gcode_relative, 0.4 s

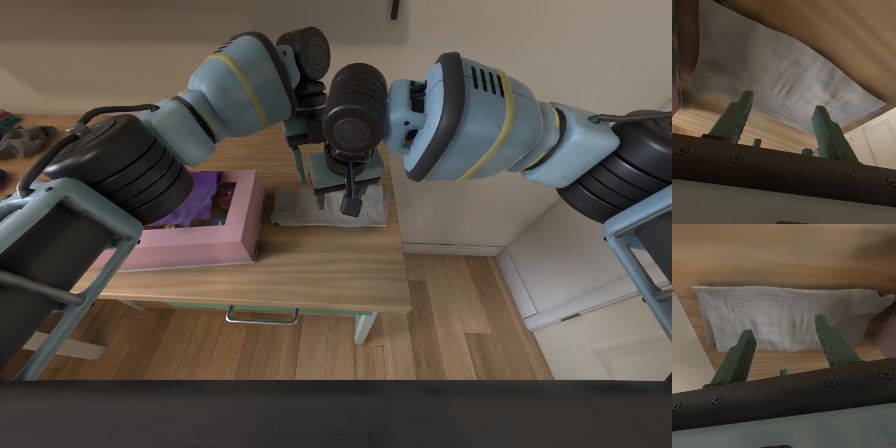R 519 -6 78, 26 8 -96, -27 96 0, 66. L 598 37 79, -27 -9 -96, 32 -95 0, 66. Base. Head 0 52. Camera 203 0 401, 62 0 -79, 0 -100 0

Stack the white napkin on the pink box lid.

T1 G91 G1 X6.8 Y17.2 Z-20.9 A1.0 B-1.7 C-12.9 S66.0
T2 G91 G1 X1.3 Y-18.9 Z-24.2 A-1.2 B2.0 C-14.2 S66.0
